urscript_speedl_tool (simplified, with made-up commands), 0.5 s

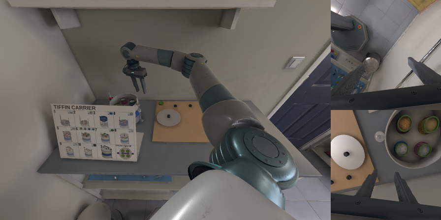R -166 405 661, 8 99 12, -91 2 42, 49. L -496 269 -369, 0 100 0, -71 0 -70, 128. Base. Head -45 41. Camera 1463, 0 66 75, 100 0 0

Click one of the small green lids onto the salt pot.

right: speedl(in_tool([-0.128, -0.092, 0.154, -0.06, 0.08, -0.47]), a=5)
right: rq_move(136)
left: speedl(in_tool([0.000, -0.001, 0.000, 0.00, 0.00, 0.00]), a=5)
left: rq_move(0)
set_base([0.000, 0.000, 0.000])
set_head([0.00, 0.00])
